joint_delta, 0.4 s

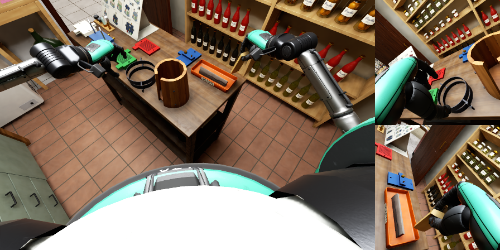R joints 9 44 -7 108 39 -48 9, 547 -301 1065, 36 7 -93, 92 17 37, 1, tips 16 35 125, 17 57 126, 6 45 63, -10 43 56, -22 42 51. L joints 65 63 -81 105 45 -24 34, 553 173 1070, 33 -18 -93, -80 46 -38, 40, tips 15 -9 125, 15 -84 126, 6 -44 74, -10 -40 66, -21 -39 59. Torso joints 419. Base. Head -8 62. Camera 67 -10 1459, 46 -7 -89, -14 -99 0

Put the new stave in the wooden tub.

R503498497501495497502499t502515495i501485495m500500500r500500500l500500500 L501501498497505504496501t500500500i500501500m500500500r500500500l500500500 B512586425
